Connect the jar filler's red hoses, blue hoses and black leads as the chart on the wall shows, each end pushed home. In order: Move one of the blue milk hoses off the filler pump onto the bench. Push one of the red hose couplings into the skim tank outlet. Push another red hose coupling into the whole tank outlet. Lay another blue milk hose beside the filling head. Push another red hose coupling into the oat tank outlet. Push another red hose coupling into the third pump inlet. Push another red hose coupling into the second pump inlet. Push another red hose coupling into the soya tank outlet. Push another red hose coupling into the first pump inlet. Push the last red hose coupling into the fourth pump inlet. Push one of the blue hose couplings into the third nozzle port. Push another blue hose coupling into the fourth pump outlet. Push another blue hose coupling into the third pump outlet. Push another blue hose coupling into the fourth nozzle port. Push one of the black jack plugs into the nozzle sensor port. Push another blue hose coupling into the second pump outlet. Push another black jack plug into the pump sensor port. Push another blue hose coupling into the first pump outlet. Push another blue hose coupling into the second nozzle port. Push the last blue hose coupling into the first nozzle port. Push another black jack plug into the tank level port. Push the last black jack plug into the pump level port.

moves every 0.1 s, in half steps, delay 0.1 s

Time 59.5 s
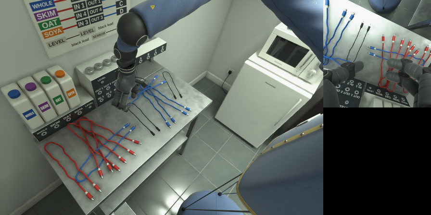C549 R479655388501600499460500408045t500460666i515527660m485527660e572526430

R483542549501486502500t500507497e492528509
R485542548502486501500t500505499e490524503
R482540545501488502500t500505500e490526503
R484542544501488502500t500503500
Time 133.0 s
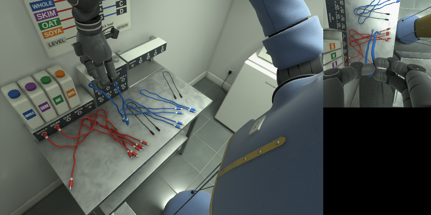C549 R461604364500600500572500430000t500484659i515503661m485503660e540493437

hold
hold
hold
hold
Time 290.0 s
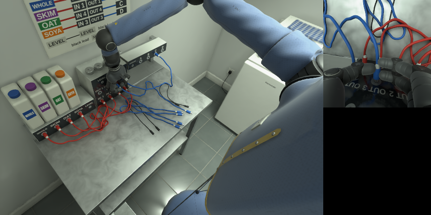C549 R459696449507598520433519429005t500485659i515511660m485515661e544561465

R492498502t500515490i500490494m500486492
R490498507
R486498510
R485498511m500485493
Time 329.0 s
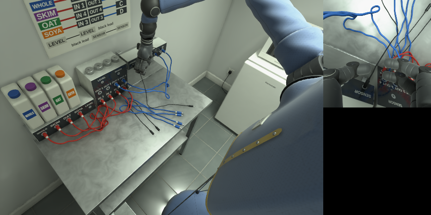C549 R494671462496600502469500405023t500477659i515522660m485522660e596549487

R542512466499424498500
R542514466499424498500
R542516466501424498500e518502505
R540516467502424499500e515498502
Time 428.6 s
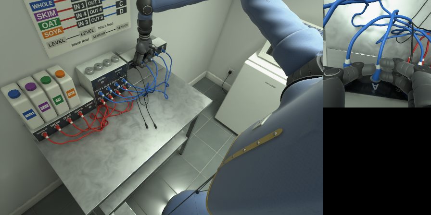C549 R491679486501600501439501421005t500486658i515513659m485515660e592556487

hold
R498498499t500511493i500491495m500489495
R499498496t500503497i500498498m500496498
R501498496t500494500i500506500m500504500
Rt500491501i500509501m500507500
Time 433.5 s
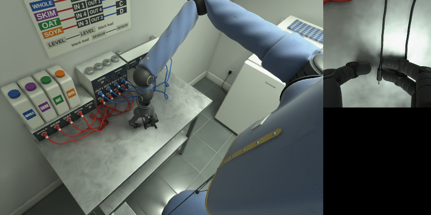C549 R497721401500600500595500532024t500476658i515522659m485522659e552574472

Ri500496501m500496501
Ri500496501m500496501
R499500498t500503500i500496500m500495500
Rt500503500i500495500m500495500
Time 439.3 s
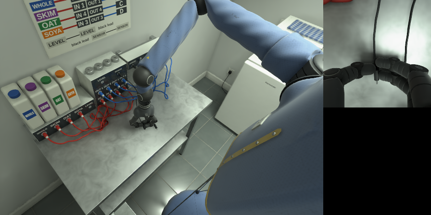C549 R496719401500600499595500532002t500485658i515506659m485514660e553573473

R469442501489548499500
R454444501490562501500e525490513
R450444501490570503500e525490513
R450446501490572503500e522494512
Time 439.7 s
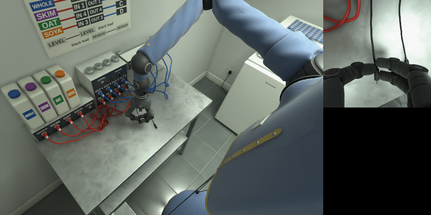C549 R490707402498600492600502500002t500485658i515506659m485514660e558569476

R451450502493572504500
R450458501495572506500
R449466499495572506500
R448474499497572505500e485508492
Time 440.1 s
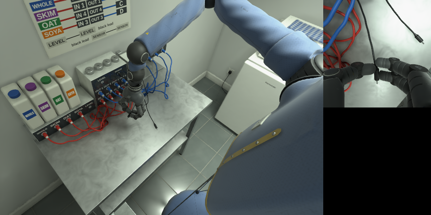C549 R478696403490599490585503447002t500485658i515506659m485514660e561568477

R446482500499572504500e473508485
R443488498502572506500e460510477
R443496498503574503500e452514473
R443502498502574501500e443514465
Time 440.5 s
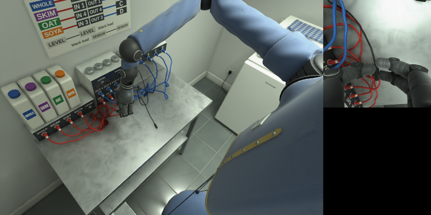C549 R466692403483598497544505410002t500485658i515506659m485514660e555569474

R443502497502572501500
R443502497504572501500
R443502498504572501500e429508446
R441504499504572499500e424480435
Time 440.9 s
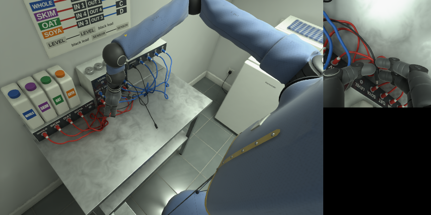C549 R453693404484598508488507401002t500485658i515506660m485514660e542572465

R441504499504572499500e417456421
R440508502503570497500e427478426
R442516507501562496500e435498430
R451534517496540493500e450508444
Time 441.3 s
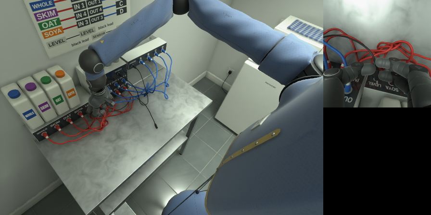C549 R440695405493598517439509422002t500485658i515506660m485514660e525567449

R459544523494518494500e466526462
R470546524492506494500
R481536518492500494500
R490520509m500495498
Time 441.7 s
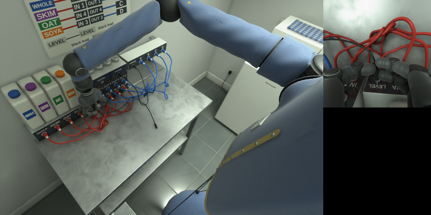C549 R430704410502599513425510435002t500485658i515506660m485514660e517571441

Rt500504498i500497498
Ri500497499m500496499
hold
hold
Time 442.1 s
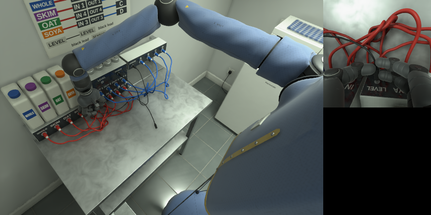C549 R429707411504599511425510434002t500485658i515506660m485514660e516574440

R499508502502502501500
R495518506
R495520506502502501500
R495518506503502503500
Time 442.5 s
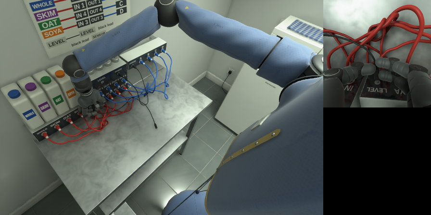C549 R429709412503599512425510435002t500485658i515506660m485514661e516575439

R495512506
R497506505
R499502502
R498502501
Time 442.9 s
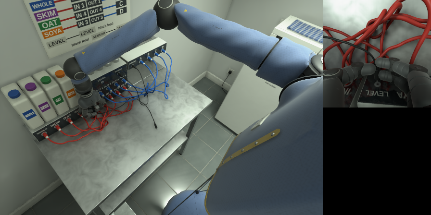C549 R427713414502599513424510436002t500485658i515505660m485514661e515578439

R496500501
R496498501
R496496501
Rm500495497
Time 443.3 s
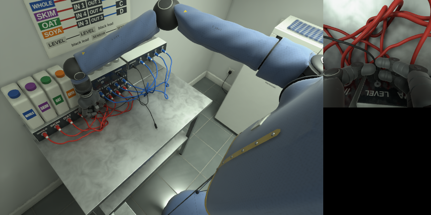C549 R427713414502599513424510436002t500485658i515505660m485514661e515578439

Rt500503499i500498499m500496498
hold
R498496501
R501492496
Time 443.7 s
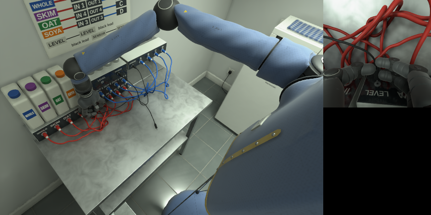C549 R427713414502599514424510436002t500485658i515505660m485514661e515578439

R502488493
R502490493
R503494495t500504498i500497498m500496498
Rt500503499i500498499
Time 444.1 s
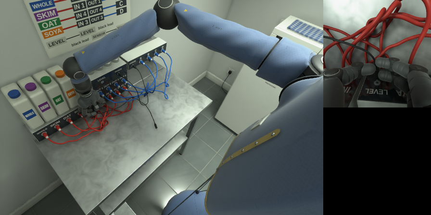C549 R427712414502599514424510436002t500485658i515506660m485513661e515577439

hold
hold
R501498498508498506500
R503500497514496512500
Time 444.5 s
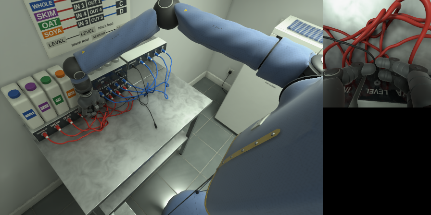C549 R427712413502599513424510436002t500485659i515506660m485513661e515577439

R503498495
R501496496503500503500e496496495
hold
hold
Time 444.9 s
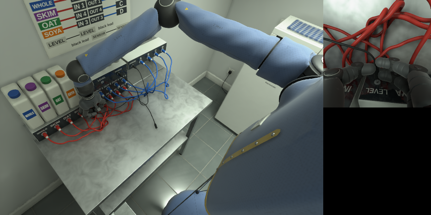C549 R427712414496598520424510435002t500485659i515506660m485513661e516575440

hold
hold
R502498499
R502500499
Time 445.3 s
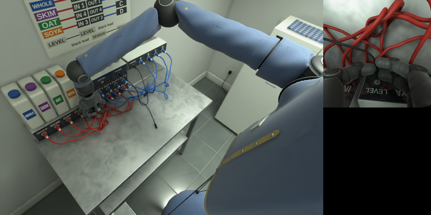C549 R427712414496598520424510435002t500485659i515506660m485513661e516575440

hold
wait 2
R499496498
R499494496
R499496496
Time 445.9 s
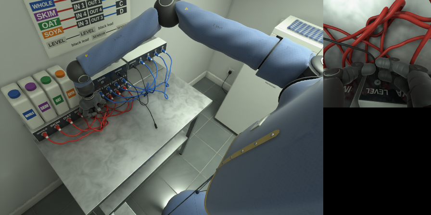C549 R427712414496598520424510435002t500485659i515506660m485513661e516575440

R499500498
R498502501
R498500501
R498498501
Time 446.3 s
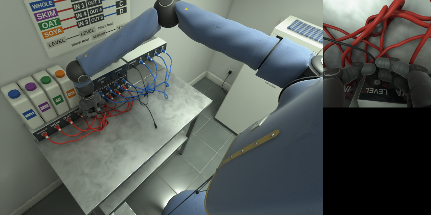C549 R427713414496598520424510435002t500485659i515506660m485513661e516576439

R498498501
R498498501
R496498501
hold
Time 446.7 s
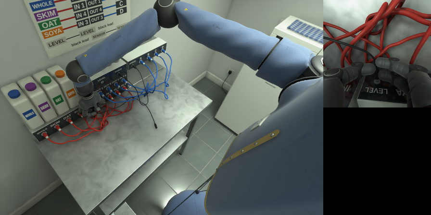C549 R426713414496598520424510435002t500485659i515506660m485513661e516576439

Ri500497498
R500498500t500504498m500496498
Rt500505498i500496498
R498498501t500506497i500495497m500494497
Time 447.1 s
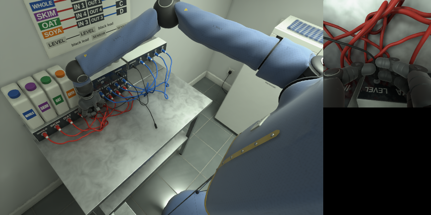C549 R426713415496598520424510435002t500485659i515506660m485513660e515576439

R495498504t500510494i500492495m500491495
R492498507t500514491i500489493m500487493
R492498509i500489493
R490496509
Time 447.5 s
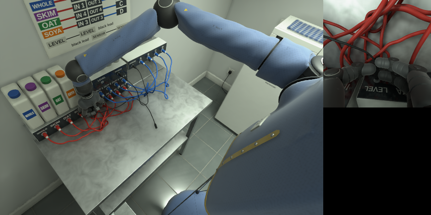C549 R425713415496598520424510435000t500486658i515504660m485513660e515576439

R487496512t500514492
R487498512
hold
hold
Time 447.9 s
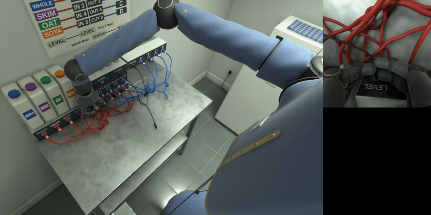C549 R424713416496598520425510435000t500486658i515504659m485513660e515577438

R497498505t500512493i500492495m500489494
R502498499t500505497i500502498m500496497
Rt500496500i500510500m500504499
R502498499t500493501i500514501m500507500
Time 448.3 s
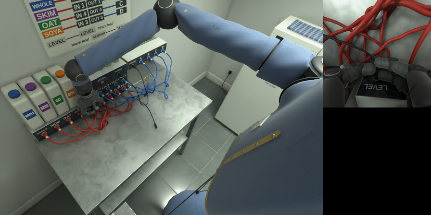C549 R424713416496598520424510435000t500486658i515504659m485513660e515577439

Rt500492502i500515501m500507500
R501496498t500494501i500509501
Rt500498500i500504500m500502500
R501492496
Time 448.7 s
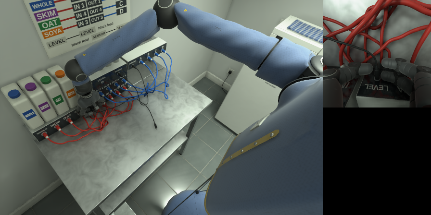C549 R424713417496598520424510435018t500479659i515520660m485520660e515577439

R505478490i500499500m500499500
R513462479
R533454463500496500500e506468506
R552454451500490500500
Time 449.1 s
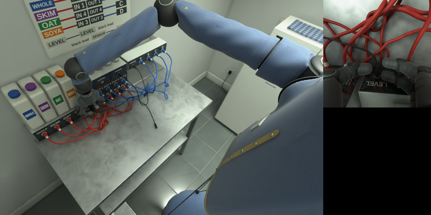C549 R426709415496598520424510435019t500478659i515520660m485520660e516574440

R575456450498470499500
R597462454497448497500
R607462459497436497500e559452555
R609464459494434495500e559454551
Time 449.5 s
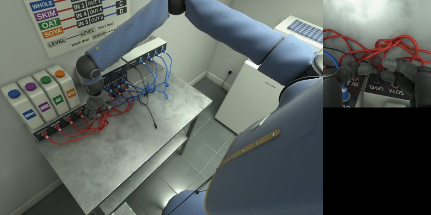C549 R441700405491598518441509420018t500478659i515519660m485519660e524564448

R608462457494432494500e561458548
R608464457496432493500e560460545
R609464459496430495500e560460540
R607466459498430492500
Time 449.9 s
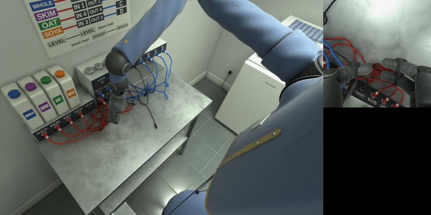C549 R465692396487599510488508401018t500478659i515519660m485519660e537553458

R605472466498428492500
R598482472498426492500e554480534
R589494483500426492500e543486525
R577506491502426491500e537496524
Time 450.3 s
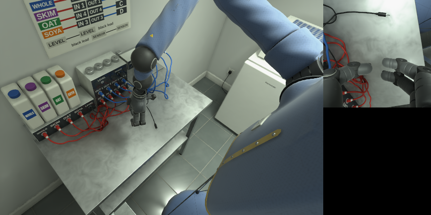C549 R488686389488599501542507409018t500478659i515519660m485519660e549546465

R563518502502428491500e532506524
R554528513502426493500e530512522
R544538522502426493500e525518520
R538548528505428494500e518524519
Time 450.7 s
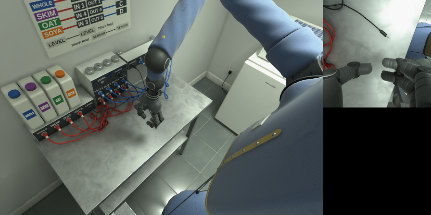C549 R502690389493600497584504446018t500478659i515519660m485519660e555545469

R531552532505430496500e520544523
R527554536505428496500e528566531
R526552532505436496500e533578534
R523546528506444498500e532570530
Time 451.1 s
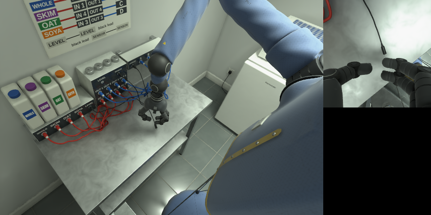C549 R510702397498600497600502499018t500478659i515519660m485519660e560555474

R517532520504458499500e522544518
R512520511504472499500e511522509
R505510503502486501500e505510503
hold
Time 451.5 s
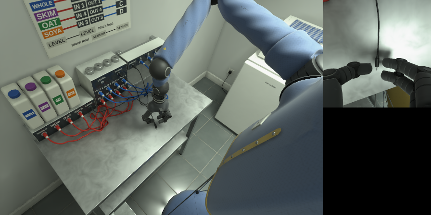C549 R514710402500600499595500532018t500478659i515519660m485519660e564565478

hold
hold
R497516505500500500500
R495534510500498500500
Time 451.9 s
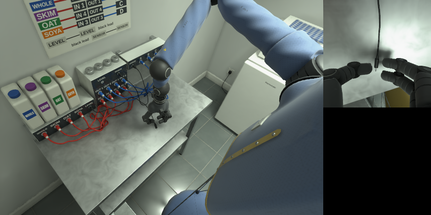C549 R514710402500600500594500533018t500478659i515519660m485519660e564565478

R498536507
R500528500
R501524496
R499522496
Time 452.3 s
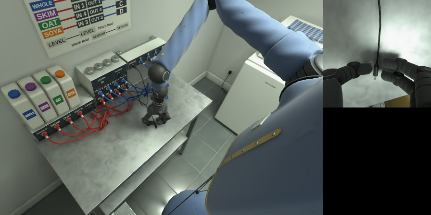C549 R513718404500600500594500534018t500478659i515519660m485519660e563571478

R499512498
R501502498
hold
Rt500504500i500496500m500496500
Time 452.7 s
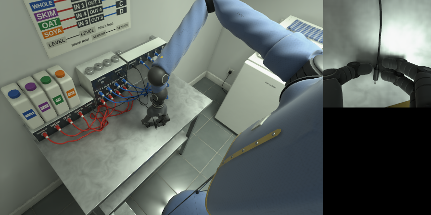C549 R513721404500600500594500534018t500479658i515519660m485519660e563573478

Rt500505500
Ri500496500m500496500
Rt500504500i500496500m500496500
Ri500496501m500496501
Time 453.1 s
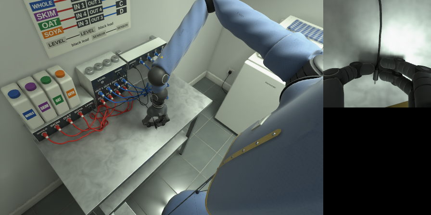C549 R513721404500600500594500534010t500483658i515515659m485515659e563573478

Rt500503501i500496501m500496501
Rt500498500i500496500m500501500
Rt500498500i500495500
Ri500495500m500502500
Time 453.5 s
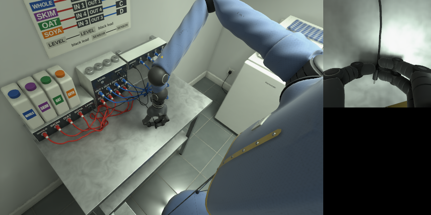C549 R513721404500600500594500534006t500484659i515511660m485513660e563573478

Ri500495500
Ri500495500
Ri500495500
Rt500502500i500500499m500499500
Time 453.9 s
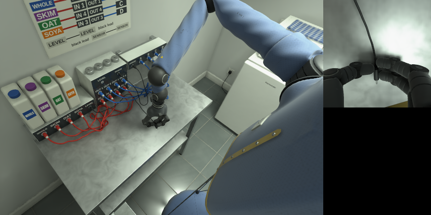C549 R513721404500600500594500534005t500483659i515506660m485514660e563573478

Rt500504498i500499499m500498499
Rt500507497i500498498m500496498
Ri500496498m500495498
hold
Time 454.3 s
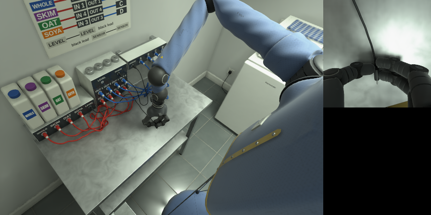C549 R513721404500600500594500534003t500485658i515506659m485514659e563573478

hold
hold
hold
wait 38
R499476498498500499500e509484503
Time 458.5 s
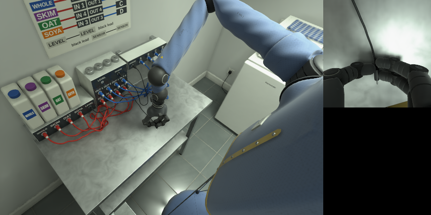C549 R513721404500600500594500534003t500485658i515506659m485514659e563573478

R498450499493504498500e526464511
R486428502491520497500
R476418505491538497500i500497499m500496499
R466406510491554498500
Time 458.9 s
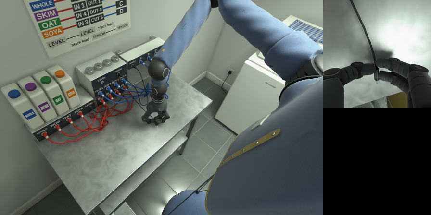C549 R512712404501600495596500528003t500485658i515506659m485514660e567567480

R460400512491564498500t500505498i500496498m500495498e543452512
R456396513491568498500e540452509
R455396511492568500500t500505498e545458511
R458406513492568502500e540466507
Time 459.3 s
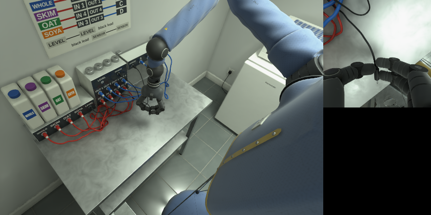C549 R503691407498599489598500482002t500485658i515506660m485514660e576556482

R456418513494568502500
R453434512496570501500
R453448510498570501500
R451462511500570500500e488490495
